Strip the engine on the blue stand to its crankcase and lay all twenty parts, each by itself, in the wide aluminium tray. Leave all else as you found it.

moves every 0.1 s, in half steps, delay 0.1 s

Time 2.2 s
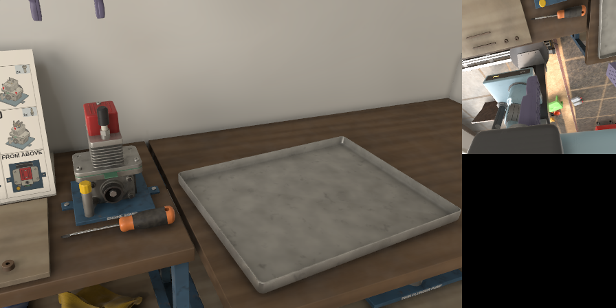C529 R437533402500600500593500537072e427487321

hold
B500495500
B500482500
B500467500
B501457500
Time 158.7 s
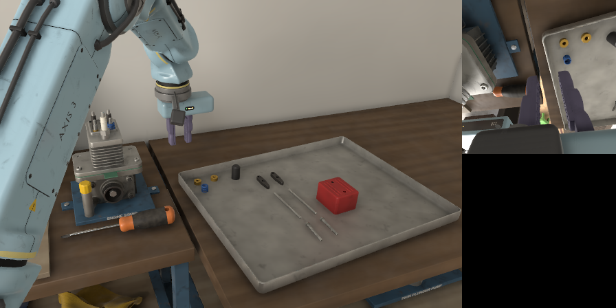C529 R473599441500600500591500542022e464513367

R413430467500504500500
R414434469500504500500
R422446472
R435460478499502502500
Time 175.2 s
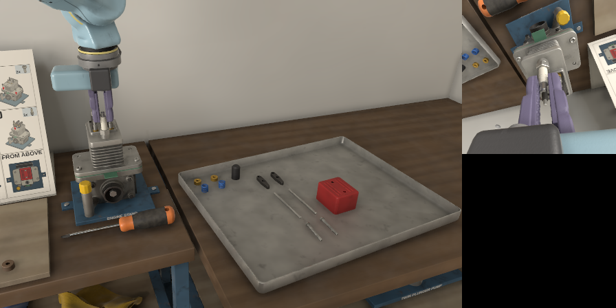C529 R448581424500600500403500476010e425500351

hold
hold
R500500500500484500500
R500500503500442500500
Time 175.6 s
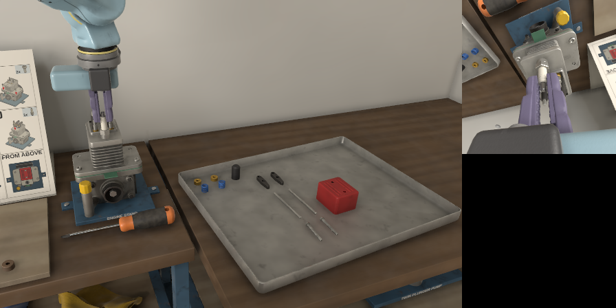C529 R448581424500600500403500474009e425500351

R500500503500404500500
R498500503500390500500
R498500503501390498500
R499500502501392498500
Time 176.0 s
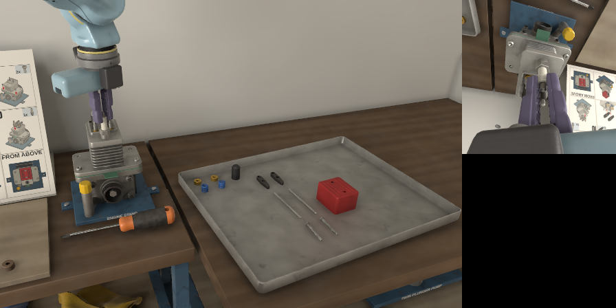C529 R447581424500600500441500419009e430499350

R499502502500388500500
R497502500501390498500
R498502499501388498500
R498502499501390498500
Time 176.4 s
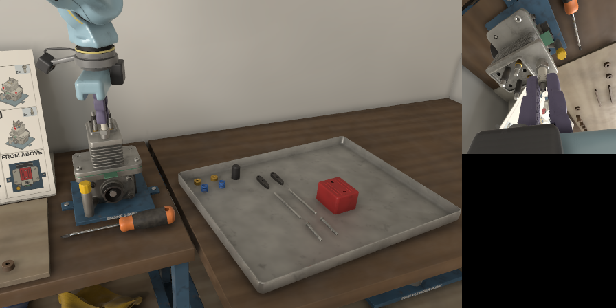C529 R446581424499600500520500402009e436498350

R498502499501390498500
R500502497501392498500
R501502498501390498500
R501502498501388498500
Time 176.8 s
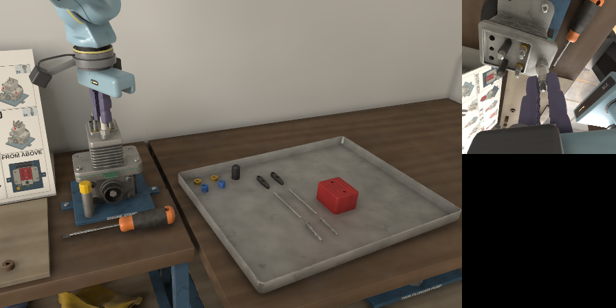C529 R445581424499600500585500448009e441497349

R501502498501388498500
R502502497503390500500
R504502498503390500500
R504502498501388498500
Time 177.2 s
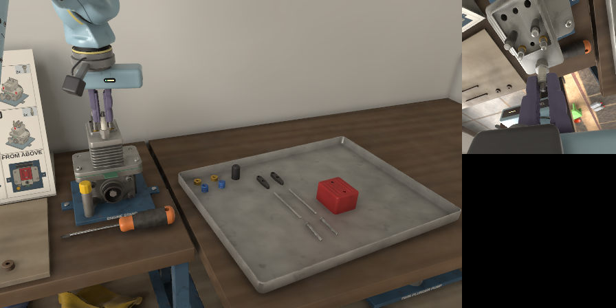C529 R445580423500600500596500527009e446496348

R504502498501388498500
R506504499502390501500
R506504499500392500500e532502500
R504504501501390498500
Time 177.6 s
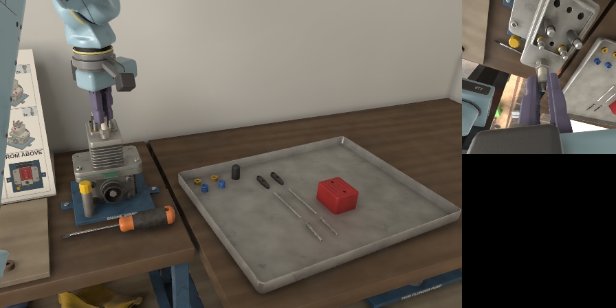C529 R446580422500600500545500589009e451496348

R504504501500388500500
R506504502500388500500
R506504502500390500500
R505504503500390500500
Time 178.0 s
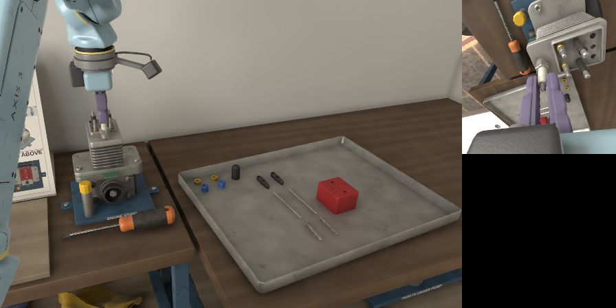C529 R447580422500600500464500593009e457497348

R503504502500406500500
R502504501500448500500
hold
hold
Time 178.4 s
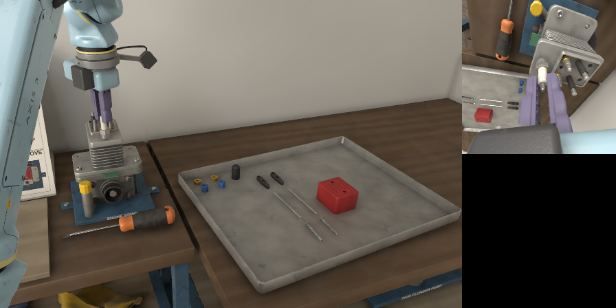C529 R447580423500600500422500562009e461498348

R500504500500500500510
R500504500500500500509
hold
hold
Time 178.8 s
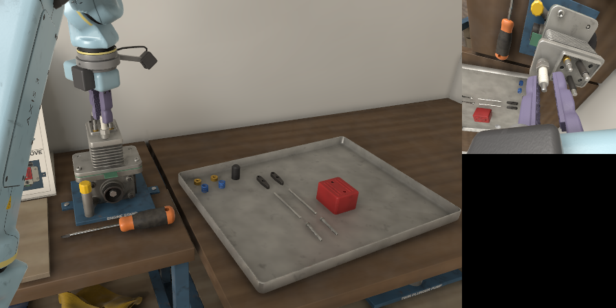C529 R448580423500600500421500562018e461498348

R500502500500504500500
R500502497500538500500
R499502494500582500500
R497500493500602500500
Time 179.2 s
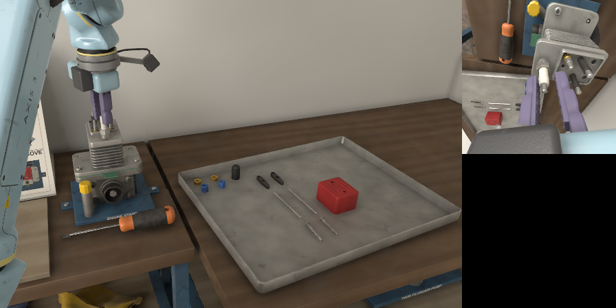C529 R448581422500600500435500576018e461498348

R495498497500606500500
R494498498500606500500
R493500500500606500500
R493500503500604500500
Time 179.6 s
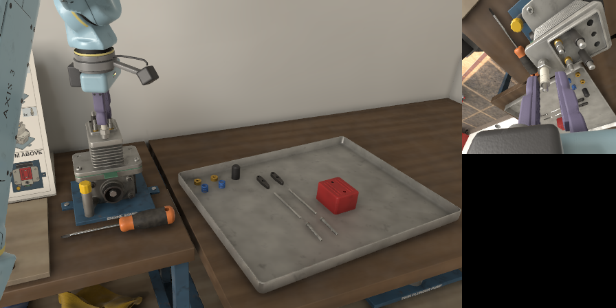C529 R447581422500600500508500600018e455496347

R493500503500606500500
R493500503500608500500
R495500504500610500500
R497500508500608500500
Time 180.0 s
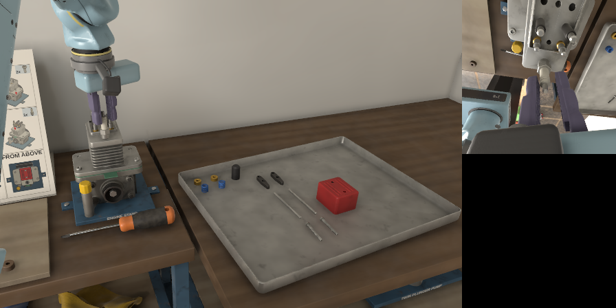C529 R445581422500600500577500564018e450496348

R497500508500608500500
R498500506500610500500
R500500507500612500500
R503500507500610500500
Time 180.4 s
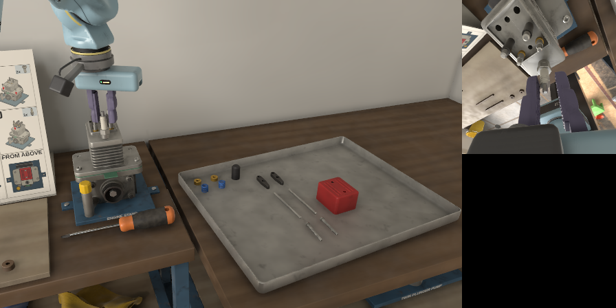C529 R445581424500600500599500486018e444496348

R503500507500608500500
R504498505500610500500e484506506
R507500505499610502500
R508500503499612502500
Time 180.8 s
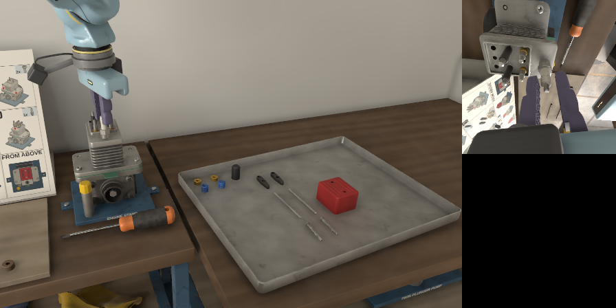C529 R446581425500600500558500419018e440497349

R506500502500612500500
R504500501500608500500
R507500500499610502500
R507500497499608502500
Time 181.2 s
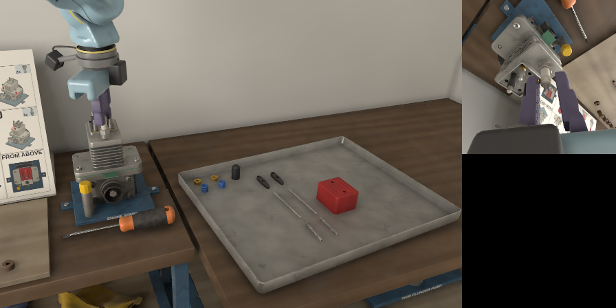C529 R447581425500600500479500402018e435498350

R506500495500610500500
R505500493500610500500
R503502495500610500500
R501500496500586500500
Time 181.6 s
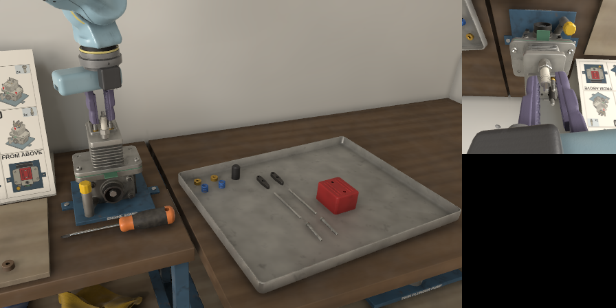C529 R448581424500600500414500449018e429499351

R497500498500542500500
R497500498500510500482
hold
hold
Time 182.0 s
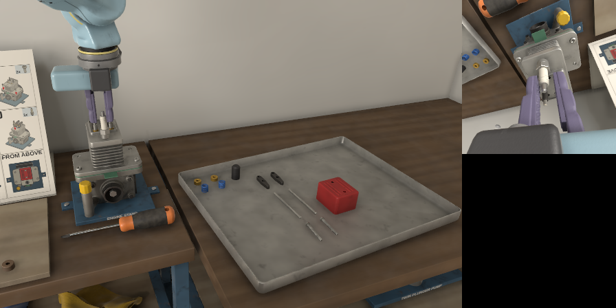C529 R448581424500600500403500476012e425500351

hold
hold
hold
R502500501500476500500
